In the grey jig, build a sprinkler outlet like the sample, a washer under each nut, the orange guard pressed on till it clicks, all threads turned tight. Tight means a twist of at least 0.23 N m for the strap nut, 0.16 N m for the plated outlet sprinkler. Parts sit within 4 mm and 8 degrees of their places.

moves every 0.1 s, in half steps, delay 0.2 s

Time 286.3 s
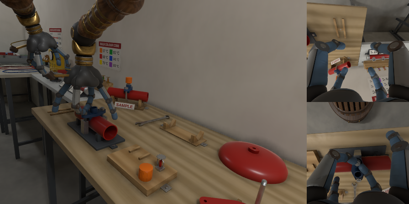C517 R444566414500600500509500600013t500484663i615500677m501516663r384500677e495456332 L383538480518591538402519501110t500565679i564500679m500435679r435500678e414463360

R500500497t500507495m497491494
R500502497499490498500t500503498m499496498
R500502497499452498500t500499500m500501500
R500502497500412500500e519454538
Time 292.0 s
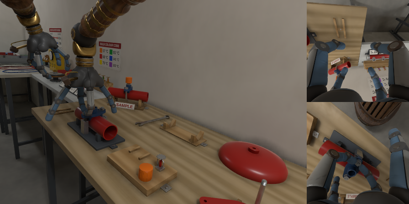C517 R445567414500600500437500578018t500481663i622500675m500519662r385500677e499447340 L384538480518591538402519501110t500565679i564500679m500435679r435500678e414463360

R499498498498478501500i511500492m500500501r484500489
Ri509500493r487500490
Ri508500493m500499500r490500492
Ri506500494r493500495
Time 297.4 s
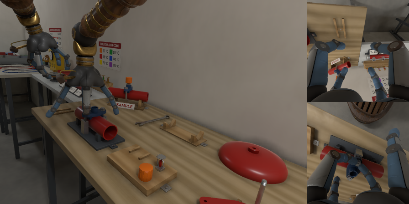C517 R445566415500600500465500594010t500485662i623500675m501515662r384500677e498450338 L384538480518591538402519501110t500565679i564500679m500435679r435500678e414463360

R498498497500516500500
hold
R498498497500502500500
hold
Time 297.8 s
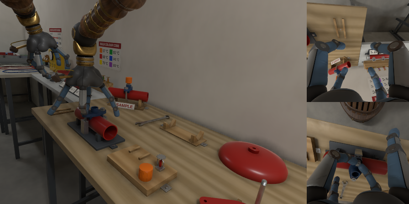C517 R445566415500600500482501598011t500485662i623500675m501515662r384500677e497453335 L383538480518591538402519501110t500565679i564500679m500435679r435500678e414463360

hold
Rt500514487i505500497m498479483
Rt500505496i502500499m499492495
Rt500499500i501500500m500501500
R499498498500494500500t500498500i499500500
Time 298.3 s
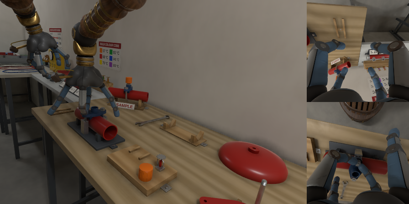C517 R445566415500600500483500599011t500485662i623500675m501515662r384500677e497453335 L383538480518591538402519501110t500565679i564500679m500435679r435500678e414463360

R499498498500460500500t500497500m500502499e509478521
R499500498500424500500t500497500i498500502m500502499
R497500500500410500500t500496500i501500500m500503499r494500497e511454542
R497498500500410500500m501503500
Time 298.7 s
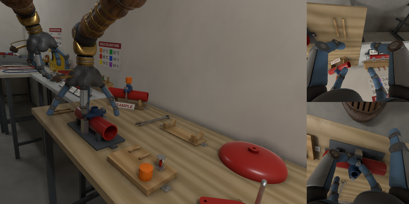C517 R445566414500600500470500595015t500483662i622500675m500518663r384500677e498451337 L383538480518591538402519501110t500565679i564500679m500435679r435500678e414463360

R499498498500410500500i503500498e506454541
R499498498500414500500i511500493m500501500r487500493
R499496498500446500500i516500489m499500500r482500489
R499498498498480501500i514500491r482500488
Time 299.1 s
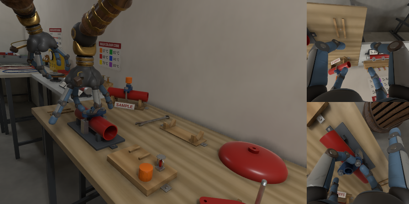C517 R445566415500600500415500553022t500479662i624500675m501521662r379500674e500441346 L384538480518591538402519501110t500565679i564500679m500435679r435500678e414463360

R498500497498494501500t500500501i514500489r487500490
R499498498i510500492r492500493
Rr495500496
Ri503500497
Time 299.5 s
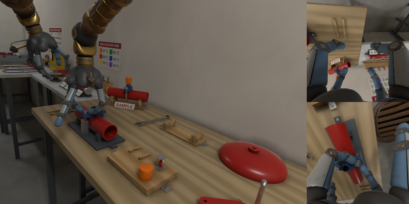C517 R445566415500600499404500529022t500479662i638500664m500521662r360500662e500437349 L383538480518591538402519501110t500565679i564500679m500435679r435500678e414463360

Rt500503500i502500498m500498501r498500499
Rt500505500m500496501
Rt500505500m500495500
Rt500505500m500494500
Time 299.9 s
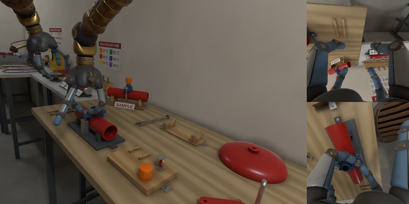C517 R445566415500600499404500529021t500480663i643500661m500521663r354500657e500437349 L383538480518591538402519501110t500565679i564500679m500435679r435500678e414463360

Rt500500499m500494499
Rt500504496m500494495
Rt500512490i499500500m500483485r503500502
Rt500518485i496500503m500475476r506500505
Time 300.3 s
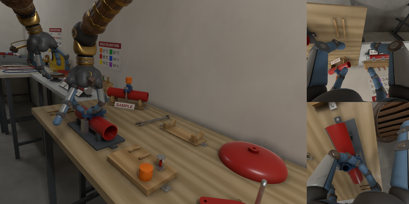C517 R445566415500600499404500529013t500484664i643500661m500516664r355500659e500437349 L383538480518591538402519501110t500565679i564500679m500435679r435500678e414463360

Rt500519484i493500505m500473475r509500507
Ri494500504r507500505
Ri497500502r505500503
R499500498i500499500r501500501
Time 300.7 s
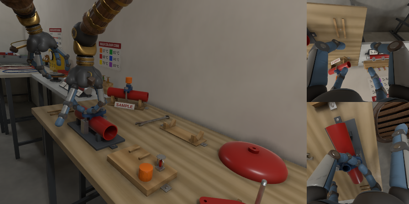C517 R445566415500600499404500529010t500485662i632500669m500515662r367500668e500437349 L383538480518591538402519501110t500565679i564500679m500435679r435500678e414463360

Ri502500499
hold
hold
R499500498500516500500r500500499
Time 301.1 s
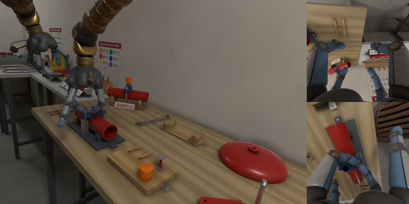C517 R445566415500600499404500529010t500485662i628500672m500515662r372500672e500437349 L383538480518591538402519501110t500565679i564500679m500435679r435500678e414463360

R499500498500532500500
R499500498502536499500e499514488
R499500498502536499500
R499500498500538500500
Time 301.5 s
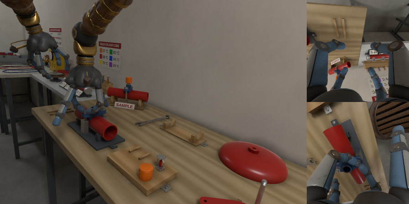C517 R445566415500600499410500543011t500485662i630500671m501516662r376500674e500439347 L383538480518591538402519501110t500565679i564500679m500435679r435500678e414463360

R498500497500534500500
R498500497500522500500
hold
hold
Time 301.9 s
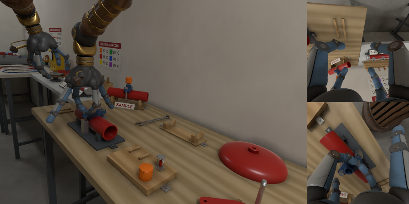C517 R445566415500600500423500564011t500485662i630500671m501516663r377500675e500442344 L383538480518591538402519501110t500565679i564500679m500435679r435500678e414463360

Rt500515489m498478482r495500497
R498500497500502500500t500505496m499492494r498500499
Rt500499500m500501500r499500500
R498500497500496500500t500498500r501500500
R499500498500476500500t500498500m500502500
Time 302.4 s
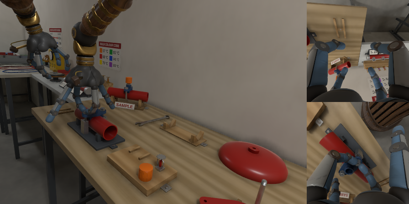C517 R445566415500600500425500566011t500485663i630500671m502516663r376500674e500443344 L383538480518591538402519501110t500565679i564500679m500435679r435500678e414463360

R499500498500458500500t500497500m500502500r503500502e501476524
R499498498500466500500t500495500i503500498m500504500r499500500
R497498500500484500500t500496500m500504500r498500499
R499498498t500498500i504500497r493500496
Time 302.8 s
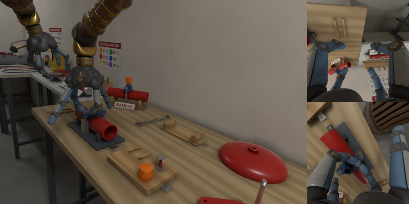C517 R445566414500600500415500552016t500483663i630500671m501518663r377500675e500440346 L383538480518591538402519501110t500565679i564500679m500435679r435500678e414463360

Ri507500494m499501500r487500491
Ri510500492r489500492
Rr486500489
R497500500500502500500t500502500i512500490m499497500r485500487
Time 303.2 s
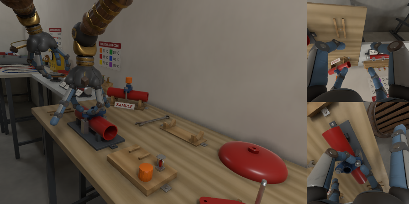C517 R445566414500600500411500546023t500479663i632500669m501522663r373500672e500439347 L383538480518591538402519501110t500565679i564500679m500435679r435500678e414463360

R498500501500512500500t500505500m500495500
R500498500500520500500m500495500
R500498497502516499500t500505500m500495500
Rt500505500m500499499
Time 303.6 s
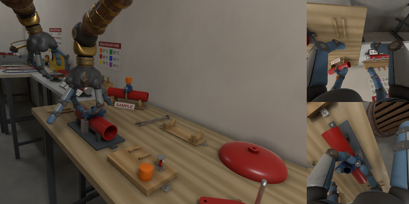C517 R445566415500600499413500549019t500481663i642500661m500520663r362500664e500440346 L383538480518591538402519501110t500565679i564500679m500435679r435500678e414463360

R499500498500502500500t500500499m500498499
Rt500506495i501500499m500487491r496500496
Rt500513488i497500502m500476481r499500499
Rt500518485i493500505m500471474r503500503
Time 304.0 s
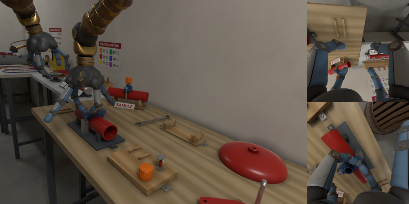C517 R445566415500600500417500556013t500485663i643500660m500518664r360500663e500441345 L383538480518591538402519501110t500565679i564500679m500435679r435500678e414463360

Ri492500506r505500504
Ri495500504r506500504
Ri498500501r506500504
Rr505500503
